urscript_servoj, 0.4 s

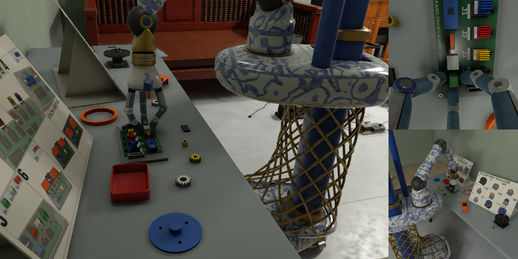R joints -30 43 6 110 12 23 38, 418 291 29, -1 17 -98, 96 -26 -5, 22, tips 0 -20 146, 18 10 146, -15 9 145. Torso joints 504. Base. Camera 290 1082 427, 0 -89 -46, -100 -1 3
servoj([-0.5226, 0.7494, 0.0978, 1.9146, 0.2170, 0.3980, 0.6616])
rq_move(215)
set_thumb([0.000, -0.020, 0.146])
set_index([0.018, 0.010, 0.146])
set_middle([-0.015, 0.009, 0.145])
set_torso([0.504])
set_base([0.000, 0.000, 0.0000])

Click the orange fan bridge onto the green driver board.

servoj([-0.5265, 0.7177, 0.0932, 1.9178, 0.2157, 0.4267, 0.6684])
rq_move(209)
set_thumb([0.000, -0.021, 0.147])
set_index([0.018, 0.011, 0.146])
set_middle([-0.018, 0.010, 0.146])
set_base([0.000, 0.000, -0.0001])
